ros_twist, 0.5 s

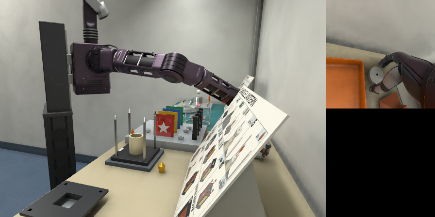R 514 -574 -2, 0 0 -100, 10 -99 0, 59, tips 12 4 105, 20 75 106, 6 75 105, -8 34 55, -18 33 50. Base. Camera -113 -1040 287, 46 87 -20, 89 -46 2

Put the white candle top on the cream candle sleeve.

twist: {linear: {x: -0.001, y: -0.001, z: -0.017}, angular: {x: 0.00, y: 0.00, z: -0.02}}
gripper: {position: 0.057}
thumb: {thumb_x: 0.000, thumb_y: 0.006, thumb_z: 0.000}
index: {index_x: 0.000, index_y: -0.004, index_z: 0.000}
middle: {middle_x: 0.000, middle_y: -0.006, middle_z: 0.000}
ring: {ring_x: 0.000, ring_y: 0.000, ring_z: 0.000}
little: {little_x: 0.000, little_y: 0.000, little_z: 0.000}
cmd_vel: {linear: {x: 0.000, y: 0.000}, angular: {z: 0.000}}
